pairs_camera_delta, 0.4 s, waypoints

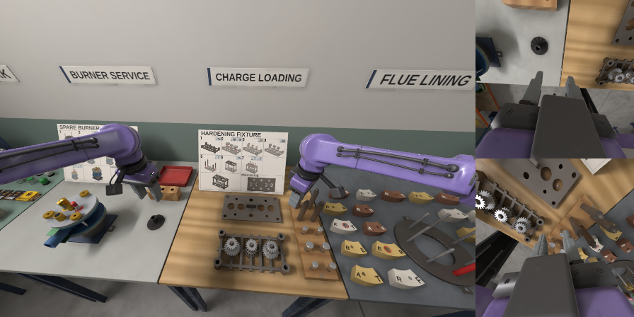R 196 137 530, -2 76 64, 70 -44 55, 33. L -283 119 515, 0 77 63, 98 12 -15, 47. Base. Camera 1483, 0 -78 -63

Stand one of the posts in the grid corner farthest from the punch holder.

R: position x=+61 y=-11 z=+22 rotation rx=-1.0 ry=+3.8 rz=+1.3 | L: position x=+0 y=+0 z=+0 | base forward=+0 left=+0 turn_left=+0.0
